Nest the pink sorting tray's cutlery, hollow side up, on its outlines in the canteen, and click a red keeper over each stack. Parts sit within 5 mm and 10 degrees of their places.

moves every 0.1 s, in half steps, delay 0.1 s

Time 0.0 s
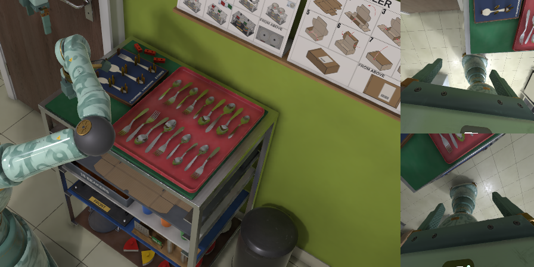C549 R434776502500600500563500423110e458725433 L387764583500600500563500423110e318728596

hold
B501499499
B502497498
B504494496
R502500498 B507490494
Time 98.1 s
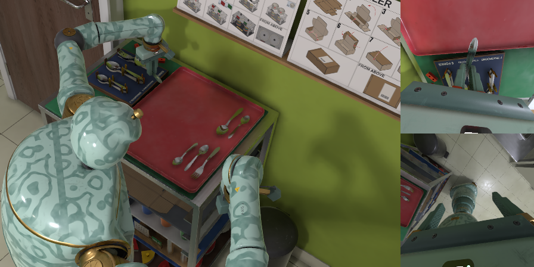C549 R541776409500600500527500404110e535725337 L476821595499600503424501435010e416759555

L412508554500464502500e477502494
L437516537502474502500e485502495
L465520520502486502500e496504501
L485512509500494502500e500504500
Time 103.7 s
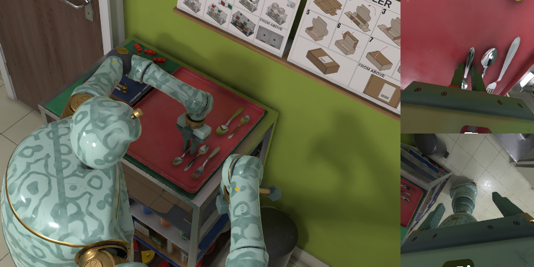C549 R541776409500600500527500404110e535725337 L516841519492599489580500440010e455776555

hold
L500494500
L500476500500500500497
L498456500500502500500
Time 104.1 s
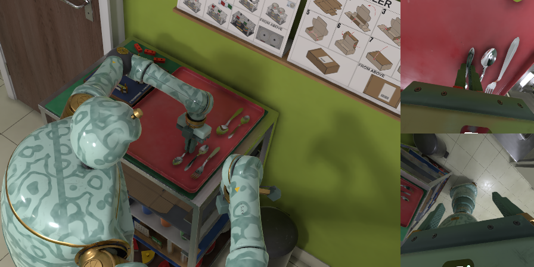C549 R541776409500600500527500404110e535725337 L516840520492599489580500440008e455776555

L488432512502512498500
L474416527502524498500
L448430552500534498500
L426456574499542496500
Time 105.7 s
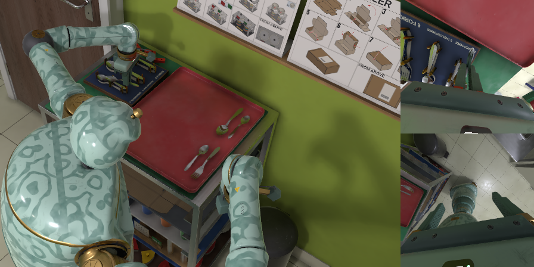C549 R541776409500600500527500404110e535725337 L456822581497600501462500407008e396755545

L448516552502524502500
L471520529502516502500
L488512514
hold
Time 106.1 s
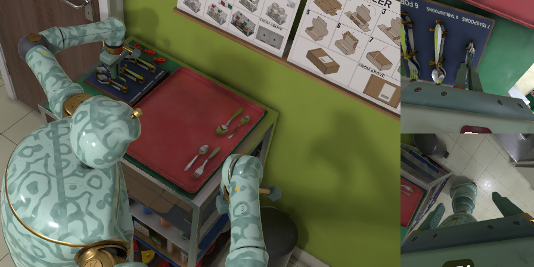C549 R541776409500600500527500404110e535725337 L445826591498600502448501415008e393757543

hold
hold
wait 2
L502500498
hold
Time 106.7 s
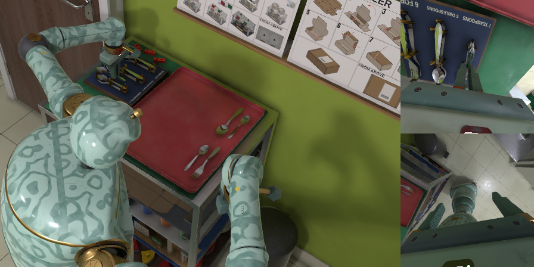C549 R541776409501600500527500404110e535725337 L446826591497600503448501415008e393757543

hold
hold
L500510500
L498520498498502500500
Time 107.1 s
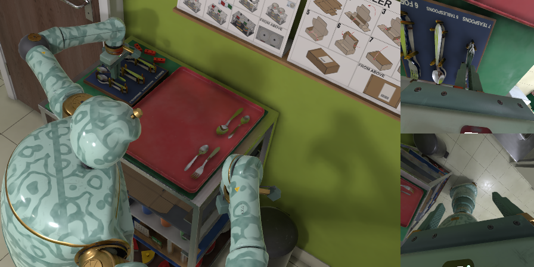C549 R541776409501600500527500404110e535725337 L446826591497600503448501415008e393757544

L498524498
L500522500
L500520500
L500518498
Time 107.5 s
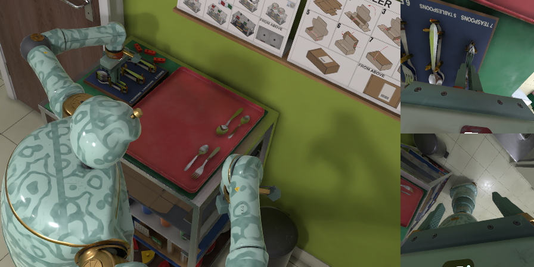C549 R541776409501600500527500404110e535725337 L446831591497600502447500415008e394758544

L500514498
L500510500
hold
L498500500500500500509
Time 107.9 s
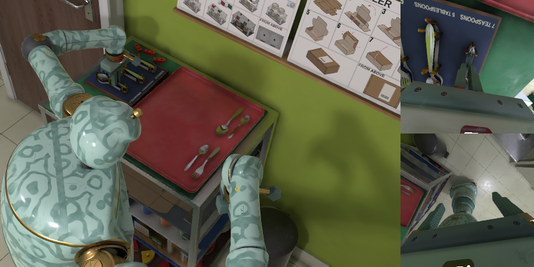C549 R541776409501600500527500404110e535725337 L446834591497600502447500415008e395759545

hold
hold
L500500500
L500496500
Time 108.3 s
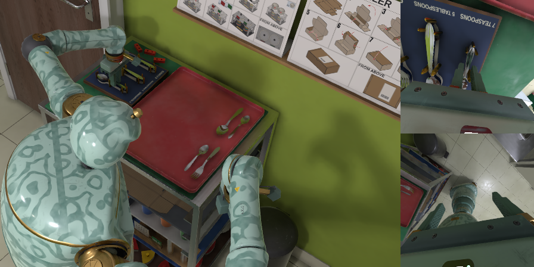C549 R541776409501600500527500404110e535725337 L446835591497600502447500415017e395759545

L500478498
L506458497500498500500e495498497
L533450490500488500500e509494505
L568452482502478498500e527492518
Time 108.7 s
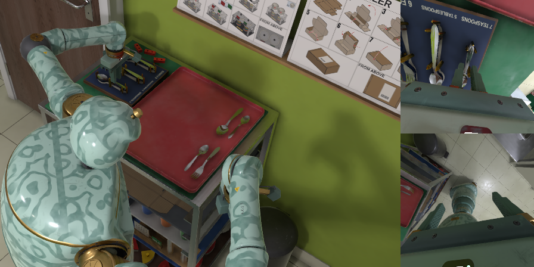C549 R541776409501600500527500404110e535725337 L447828591497600502449500414017e394758544

L597470475502470498500e546500529
L615486470502464498504
L618498467502458498500
L620500467503454495500
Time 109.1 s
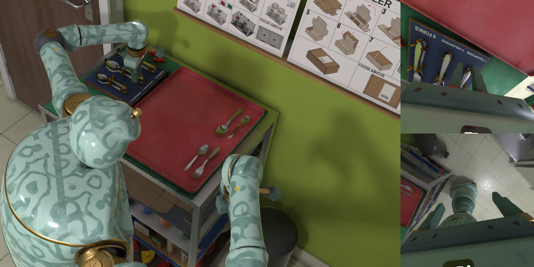C549 R541776409501600500527500404110e535725337 L469823585498600502471502404021e404758550

L622500467503450495500
L620500467503448495500
L620500467503448493500
L618500465503446493500
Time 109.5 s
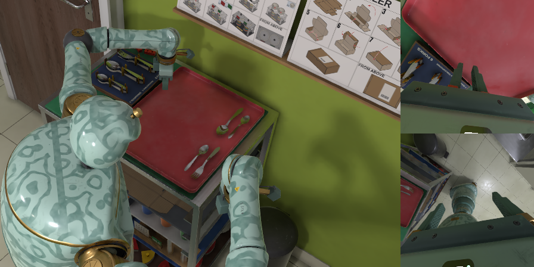C549 R541776409501600500527500404110e535725337 L496823578500600504509504400021e424761557

L618500465501446494500
L620498467501446494500
L620498467503448493500
L617500463503450493500
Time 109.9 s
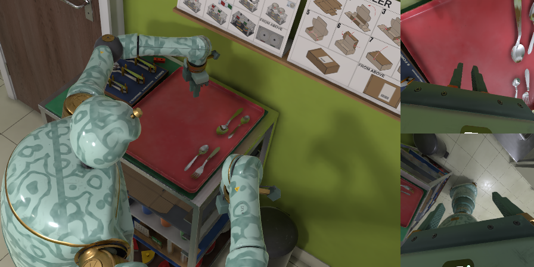C549 R541776409501600500527500404110e535725337 L522823570502600504548503412021e447766558

L612504454501452494500e605500472
L607510451501456494500
L595532463501462494500
L576554481501470496500
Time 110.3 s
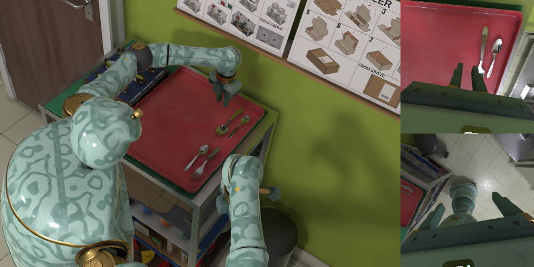C549 R541776409501600500527500404110e535725337 L547825561503600506575501434021e471767552

L549552500501480496500
L524538512501490496500
L506520513502496498500
hold
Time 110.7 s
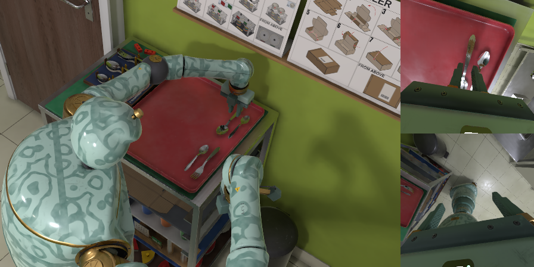C549 R541776409501600500527500404110e535725337 L557835561504600506583500445021e484772544

hold
hold
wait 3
L498498502
hold
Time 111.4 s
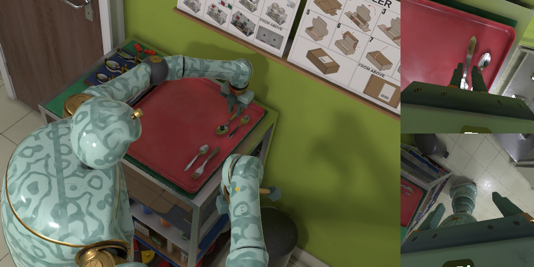C549 R541776409500600500527500404110e535725337 L557835561504600507583500445021e484772543

hold
hold
L505506505
L508516509
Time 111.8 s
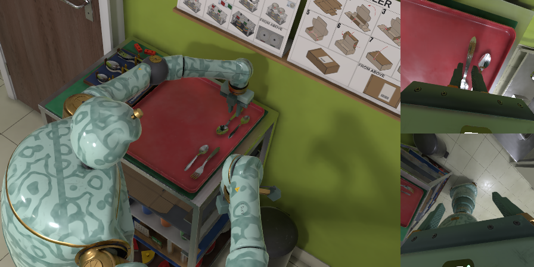C549 R541776409500600500527500404110e535725337 L557835562505600507583500445021e484772543

L505524505
L502524502
L500518500
L500510500
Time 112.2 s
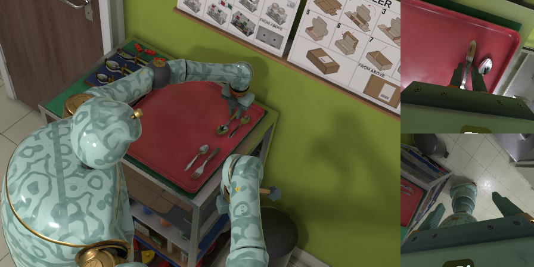C549 R541776409500600500527500404110e535725337 L558840563504600507583500445021e486774541

hold
L498500498500500500487
hold
hold
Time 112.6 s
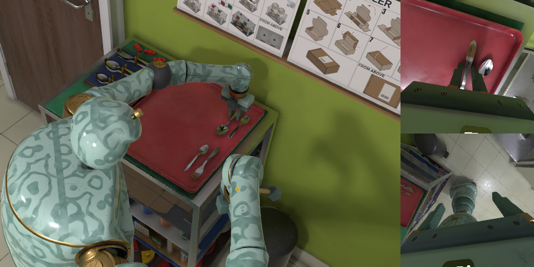C549 R541776409500600500527500404110e535725337 L558841563504600507583500445021e487775541

hold
hold
hold
L500496500
L497480494500500500496
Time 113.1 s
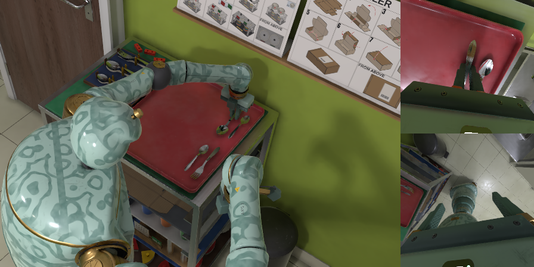C549 R541776409500600500527500404110e535725337 L558841563504600507583500445011e486775541

L490458488500502500500
L476436480498508500500
L458424479498518500500
L436430505498528500500
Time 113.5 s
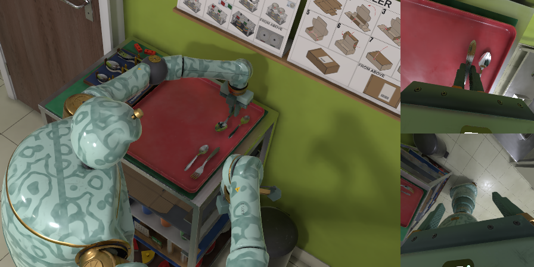C549 R541776409500600500527500404110e535725337 L555831560505600506581500441011e478770547

L417444535496536501500
L404468555496542501500
L398488566498546500500
L396498569498550500500
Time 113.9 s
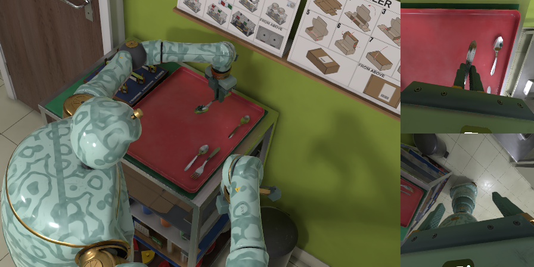C549 R541776409500600500527500404110e535725337 L539821566507600504564499423011e463767554

L396500565498552498500
L397498561498552498500
L395498559500554498500
L392498555499554496500
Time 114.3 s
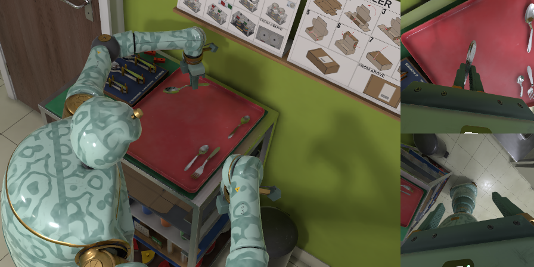C549 R541776409500600500527500404110e535725337 L513821582509600500525497403011e437765558

L389498552499554496500
L389498550501554496500
L391498547501552496500
L391498547501548496500
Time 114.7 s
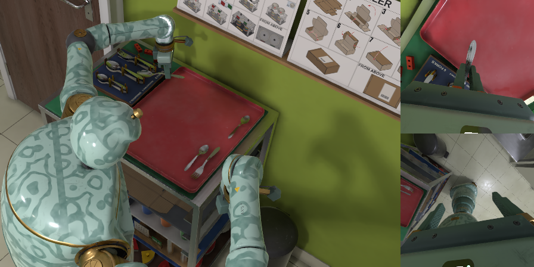C549 R541776409500600500527500404110e535725337 L492821592512599496489498401011e423761557

L391500547501542496500e444490483
L394504545501538496500
L405508539502532498500
L432516528502522500500
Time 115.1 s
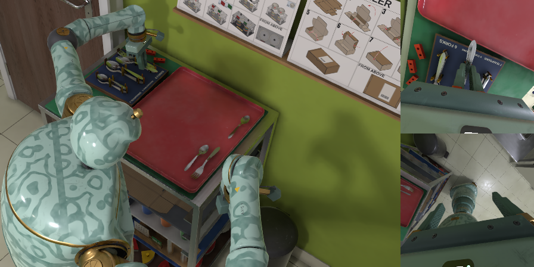C549 R541776409500600500527500404110e535725337 L468822602515599493457500410011e411758553

L462518517502512500500
L485512507502506500500
hold
hold
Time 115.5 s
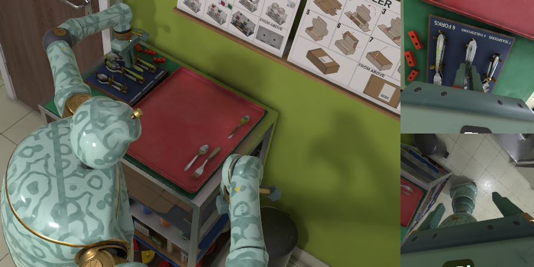C549 R541776409500600500527500404110e535725337 L458825607514599493447501415011e409758552

L500498500
L500500500
L500510500
L500520500
L500524498
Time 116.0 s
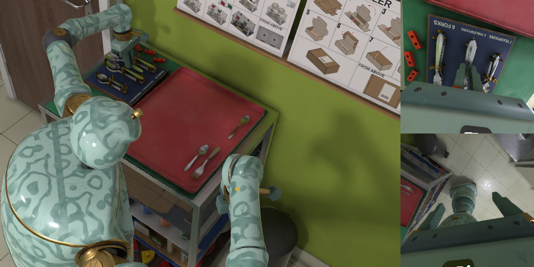C549 R541776409501600500527500404110e535725337 L458826607514599493447502415011e409758552

L498520498
L498518500
L500518500
L500514500
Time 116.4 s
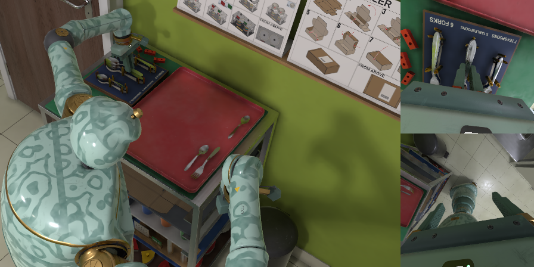C549 R541776409501600500527500404110e535725337 L458831607514599493447501415011e410758553

L498508500
L500504498
L500502498500500500510
L500502500498500500507
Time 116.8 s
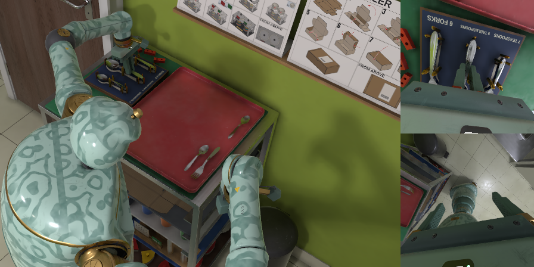C549 R541776409501600500527500404110e535725337 L458833607515599493447502415011e411759553

L500496500
L500476498
L503458493502502500500
L520452464504512499500
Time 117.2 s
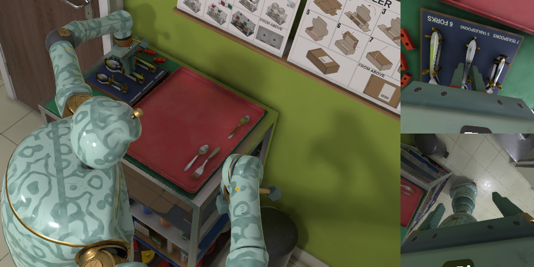C549 R541776409500600500527500404110e535725337 L458832607514599492447501415018e411759553

L541458432506524499500
L556474411508532499500e471496487
L564488400508540499500
L567498395510544500500
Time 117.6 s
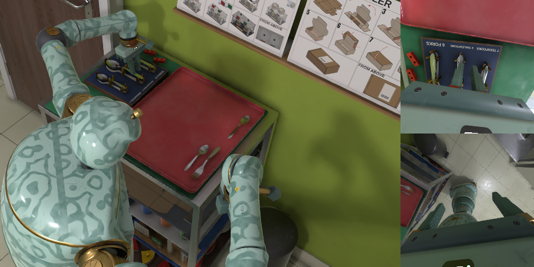C549 R541776409500600500527500404110e535725337 L466823594514599495434505425018e404756550

L567500395510548500500
L567500393510552500500
L567500393511552502500
L567500395511554502500
